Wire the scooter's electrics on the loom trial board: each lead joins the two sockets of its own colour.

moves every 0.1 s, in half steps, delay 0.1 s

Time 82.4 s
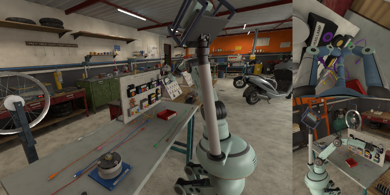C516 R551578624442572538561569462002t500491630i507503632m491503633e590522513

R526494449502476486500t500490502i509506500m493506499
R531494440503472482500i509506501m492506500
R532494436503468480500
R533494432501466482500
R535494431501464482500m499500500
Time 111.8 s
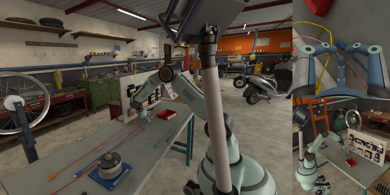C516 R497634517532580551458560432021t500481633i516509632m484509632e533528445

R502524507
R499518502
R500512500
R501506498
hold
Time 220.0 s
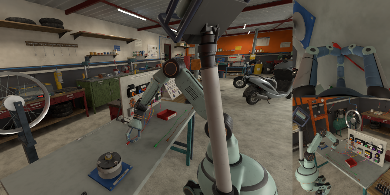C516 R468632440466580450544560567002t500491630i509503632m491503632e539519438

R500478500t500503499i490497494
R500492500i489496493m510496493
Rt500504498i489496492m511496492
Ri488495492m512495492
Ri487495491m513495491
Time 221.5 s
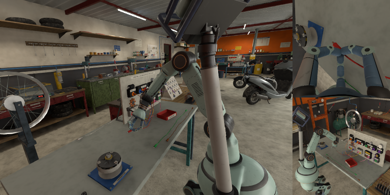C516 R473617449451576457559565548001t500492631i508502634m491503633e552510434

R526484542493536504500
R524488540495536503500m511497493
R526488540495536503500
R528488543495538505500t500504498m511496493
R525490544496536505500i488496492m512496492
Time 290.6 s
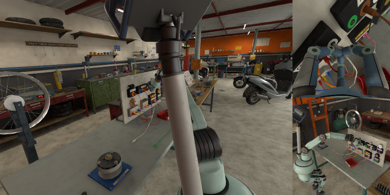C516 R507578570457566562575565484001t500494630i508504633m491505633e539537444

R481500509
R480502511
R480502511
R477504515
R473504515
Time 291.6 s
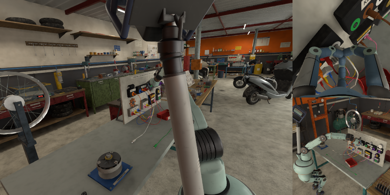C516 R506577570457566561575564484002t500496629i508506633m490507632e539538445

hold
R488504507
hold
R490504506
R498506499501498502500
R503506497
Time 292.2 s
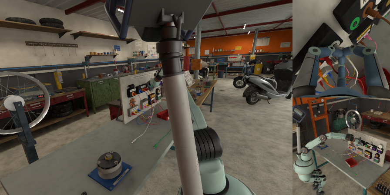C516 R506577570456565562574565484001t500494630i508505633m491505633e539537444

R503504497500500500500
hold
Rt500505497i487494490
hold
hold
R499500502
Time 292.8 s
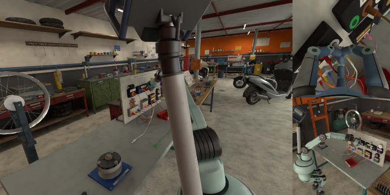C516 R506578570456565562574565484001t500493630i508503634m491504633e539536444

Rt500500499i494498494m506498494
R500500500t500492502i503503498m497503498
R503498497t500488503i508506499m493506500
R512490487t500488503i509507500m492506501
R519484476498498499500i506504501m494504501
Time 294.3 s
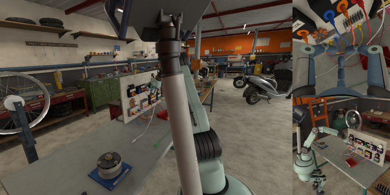C516 R502579523451581532587547514023t500481633i516509632m483510633e537512418

R470538419486466490500
R474540420486468490500
R474542420486466492500
R473540422487466494500
R472542426487466494500
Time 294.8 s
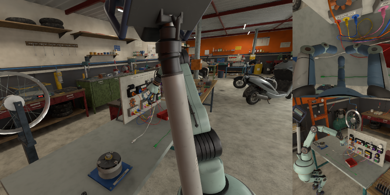C516 R495590500451587507582544536023t500481633i516509632m483510633e534510413

R472542426487466494500
R474542429486466496500
R478542430486468498500
R475542431484468498500
R475542431484468498500
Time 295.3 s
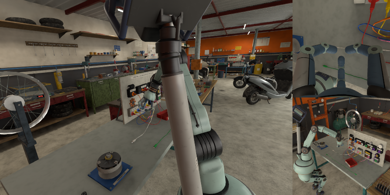C516 R489600481455588483571547553023t500481633i516509632m483510633e531511413

R477544434485468500500
R475548433485466502500
R477550434485468502500
R476554435485468502500
R477558440485472502500
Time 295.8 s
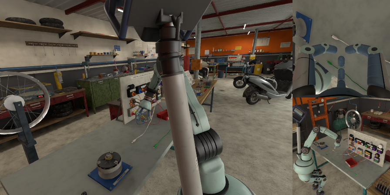C516 R483613462463583458552556565023t500481633i516509632m483510633e526514417

R481562449487476501500
R487558465494484500500
R492548483498494501500
R496528493
hold
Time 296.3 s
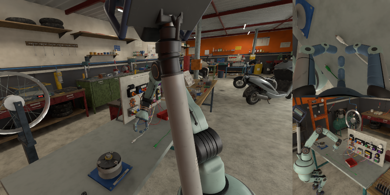C516 R480626453468580449543560567023t500481633i516509632m483510633e521520422

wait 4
R502500501
hold
hold
hold
R492514490
R483526479
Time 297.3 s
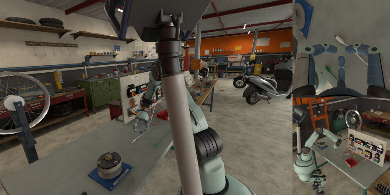C516 R480627453468580449543560567023t500481633i516509632m483510633e521520422

R478530473
R480528474
R488526484
R497522497
R500518500
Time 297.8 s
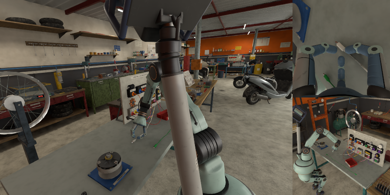C516 R475634447468580449543560567023t500481633i516509632m483510633e518522423

R500514500
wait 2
Rm500501501
hold
Rt500506500i496498500m504499501
R498504499t500505500m504498500
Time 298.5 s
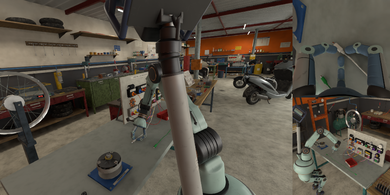C516 R475637448468580449543560567021t500482633i516509633m484509633e518523424

Rt500505500i496498500m505498500
R500504500t500504500i496498500m505498500
R500504500t500504500i496498500m505499500
Rt500499500i495498500m505499500
R498506499t500499500i495498500m505498500
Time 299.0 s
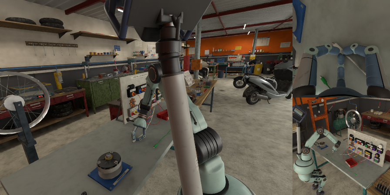C516 R475637447468580449543560567008t500488633i510505633m490505632e518523424

Ri495498500m500501500
Rt500503499i498500498m503500498
Rt500506497i494498495m506498495
Rm508497495
R500500500i493497495
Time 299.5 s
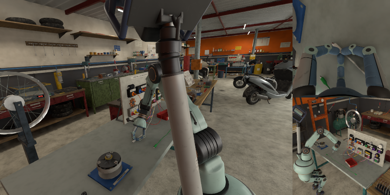C516 R475637448468580449543560567005t500488631i509504633m490504633e518523424

R500496500t500504498i492496494m509496494
R498486499t500504498i491496493
R500476500t500504499i490496493m510496493
R500468500m511496493
R500466500t500504499i489496492m512496492
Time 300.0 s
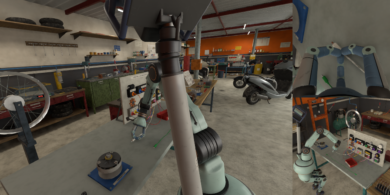C516 R475632448468580449543560567001t500492630i509503633m491503633e519521422

R500476500t500504498i488495491m512495491
Rt500505498
hold
hold
R502478501500502500500
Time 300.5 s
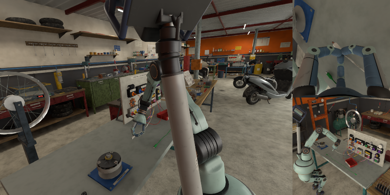C516 R475629448468580449543560567001t500493630i509503633m491503633e519519420

R503456505502504501500
R506440516504514499500
R511432528507522498500
R515432537509528498500
R514434539511530499500
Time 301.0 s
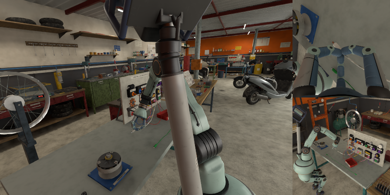C516 R477615452462582457552557564001t500493630i509503633m491503633e525512412

R514438539509530498500
R514440541508532500500
R515442543510534501500
R516444542510532501500
R516442542508532502500
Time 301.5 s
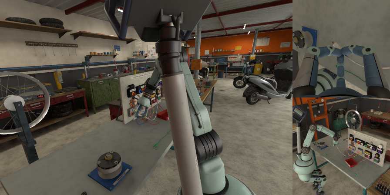C516 R481599465453585478570551550001t500493630i509503633m491503633e531506402

R515444543508532502500
R515446543510532503500
R513446543509532505500
R514450539507530506500
R513452537505526505500
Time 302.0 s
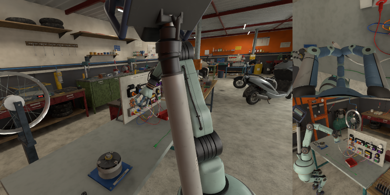C516 R485582478446584502581551529001t500493630i509503633m491503633e534502395

R511462530505520504500
R508472525505516504500
R503486511501510502500
R501496504
hold
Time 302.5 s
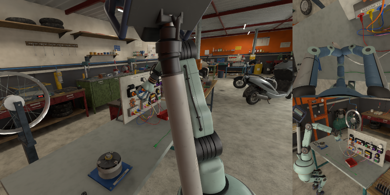C516 R486576484445583510583553520001t500493630i509503633m491503633e535502394

hold
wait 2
B499498499
B499495499
B499491500
B499487500
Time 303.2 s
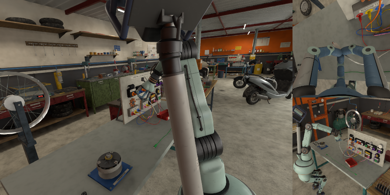C516 R488576485445583511583552520001t500493630i509503633m491503633e536502395

B498484500
B497481500
B497478500
B497475500
B496472500
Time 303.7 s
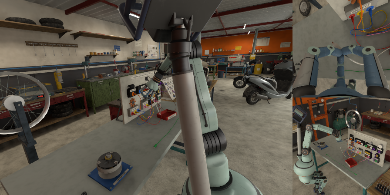C516 R496576493445583510583552520001t500493630i509503633m491503633e545502402

B496470500
B496468500
B496466500
B495464500
B495464500
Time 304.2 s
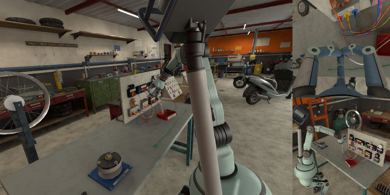C516 R510576505445583510583552520001t500493630i509503633m491503633e558502415

B495463500
B495462500
B495462500
B495462500
B495462500
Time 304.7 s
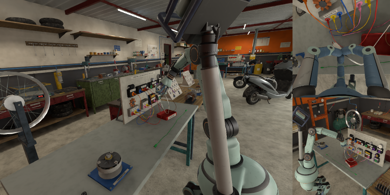C516 R526576519445583510583552520001t500493630i509503633m491503633e574502429

B495463500
B495464500
B496465500
B496467500
B496471500
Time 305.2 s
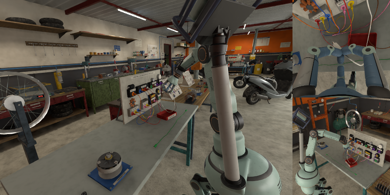C516 R541576532445583510583553520001t500493630i509503633m491503633e589502442

B496474500
B497475500
B497478500
B498481500
B498485500
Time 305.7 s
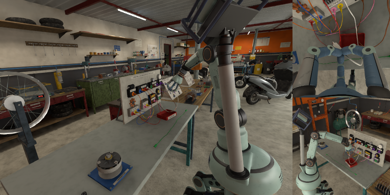C516 R550576541445583510583553520001t500493630i509503633m491503633e598502451

B498488500
B499492500
B500495500
hold
hold
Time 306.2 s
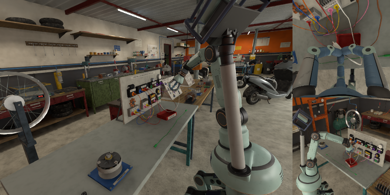C516 R553576544445583510583552520001t500493630i509503633m491503633e601502453

hold
hold
R497496518499506502500
R494490536499514504500
R492486554498522508500
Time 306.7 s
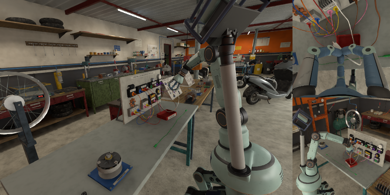C516 R552575547445582513583554515001t500493630i509503633m491503633e601503455

R489482563499526510500
R487482571499528512500
R485482577497530512500
R486484581496532514500
R487488579498530516500
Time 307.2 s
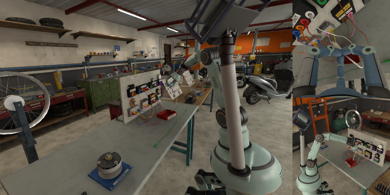C516 R548570570441576527577563489001t500493630i509503633m491503633e600507467

R487492577496530515500
R485502577494528515500
R481522578491526516500
R475536576490524514500
R462536564492516508500
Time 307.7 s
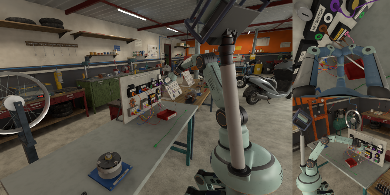C516 R542575591440572535563570466001t500493630i509503633m491503633e597517482

R448528554496510505500
R449518542
R461508529501502502500
R480502513
R493500502
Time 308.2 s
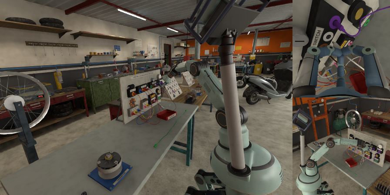C516 R533578599440571536561571463001t500493630i509503633m491503633e593527492

hold
hold
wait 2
R497500503
R492500506500502500500
R492500508
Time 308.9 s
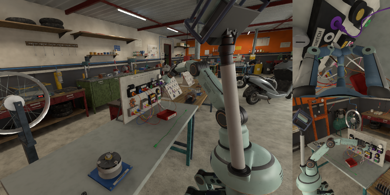C516 R532578599439571537560571463001t500493630i509503633m491503633e592527492

R492498508501502502500
R492500506
R490500506
R490500506
R490500506
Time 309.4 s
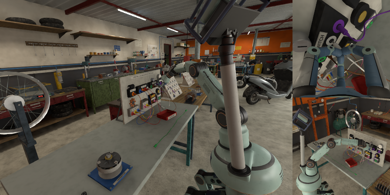C516 R529578601439570538559572463001t500493630i509503633m491503633e591529494

R492500506
R490498508i487494491m513494491
R487500509
R485500508
R483502510t500504497
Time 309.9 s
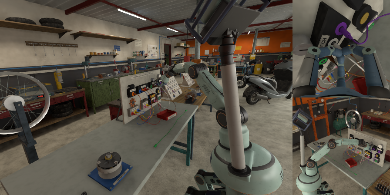C516 R528578603439570538559572463001t500494630i509504633m491504633e591532496

R478502511
R476502512
R478504511
R475506514
R473506515
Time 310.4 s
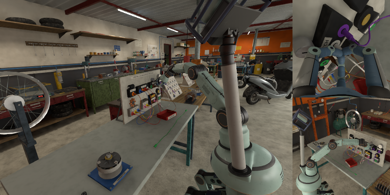C516 R527577603439570538559571463001t500495629i509506633m491506632e590534497

R469508516
R466508518500500500500
R493508502t500500501i489491493m512491494
Rt500497502i493493497m508492497
Ri492494496m508494496
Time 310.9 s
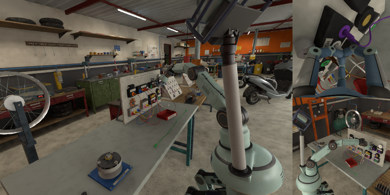C516 R527577603440570538559571463001t500495629i509506633m491506632e590533497

Rt500499500i491495495m509494495
Rt500501500i491494495m510494495
Ri490494494m510494494
R493506502t500502499i490494493m511493493
R501508498t500502499i489493493m512493493
R504506495t500503498i488493492m512493492
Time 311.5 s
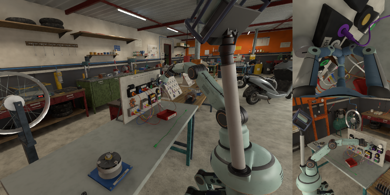C516 R527578603439570538559572463001t500494630i509504633m491504633e590532496

Rt500504498i487494491m513494491
Rt500505497i487494490m513494490
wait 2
Rt500504497i488496491m511495491
R500502500t500498500i496500495m504500495
Rt500491501i505505498m495505498
R505498497t500489503i508507500m492507500
R515490490t500489503i509507501m491507501
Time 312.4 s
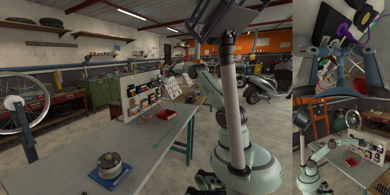C516 R528578602439570538559571463011t500486631i512506632m488506631e591531495

R526480480i505504501
R532472459499496498500t500498500i502501500
R532470436499492496500m500500501
R521476415500488494500t500501500m501499500
R508486401500486494500
